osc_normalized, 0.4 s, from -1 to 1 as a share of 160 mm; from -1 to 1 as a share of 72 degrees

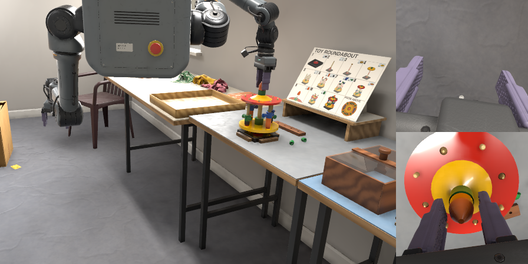R 216 -484 1022, 0 0 -100, 98 22 0, 41. L 479 454 754, 21 11 -97, 1 -99 -11, 94. Base. Camera -1202 -105 1300, 94 -8 -32, -7 -100 4

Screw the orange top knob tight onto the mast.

[0.000, 0.000, 0.000, 0.000, 0.000, -0.005, 0.51, 0.000, 0.000, 0.000, 0.000, 0.000, 0.000, -1.00, 0.000, 0.000, 0.000]
